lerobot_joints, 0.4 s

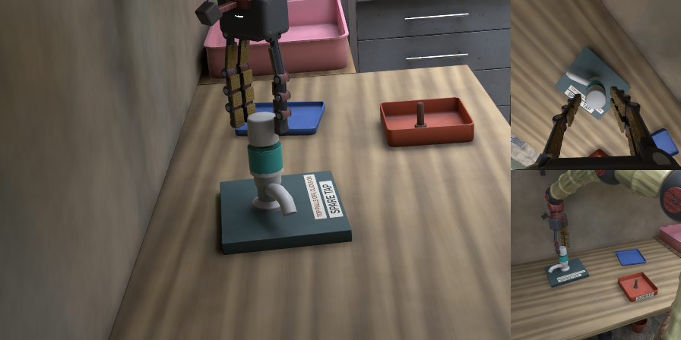R joints -35 55 12 49 0 62 152, 691 462 163, 1 1 -100, 89 -45 0, 62. Torso joints 312. Camera 341 1535 559, 30 -87 -39, -95 -29 -9
{"j1.pos": -34.9, "j2.pos": 55.3, "j3.pos": 12.4, "j4.pos": 49.1, "j5.pos": 0.2, "j6.pos": 61.9, "j7.pos": 151.6, "grip.pos": 47, "t1.pos": 312.0}

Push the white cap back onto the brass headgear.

{"j1.pos": -34.9, "j2.pos": 55.9, "j3.pos": 12.8, "j4.pos": 49.0, "j5.pos": 0.2, "j6.pos": 60.9, "j7.pos": 151.7, "grip.pos": 47, "t1.pos": 312.1}
